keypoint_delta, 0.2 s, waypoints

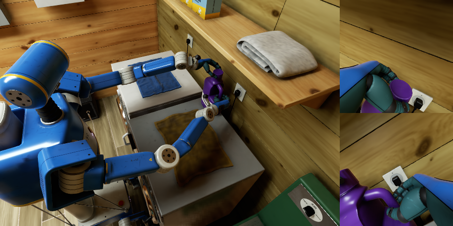R 286 780 816, 7 29 95, 100 0 -7, 20, tips 15 30 124, 21 65 125, 5 65 126. L 260 665 884, 76 52 -40, -47 -1 -88, 51, tips 14 -14 124, 21 -79 125, 3 -79 126. Base. Camera 942, -1 75 66, 100 1 0

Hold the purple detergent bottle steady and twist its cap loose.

R499499499514499498485499500t500509498i500495499m500495499 L487494466547498571500497556t505470493i499520496m501512497 B500500500
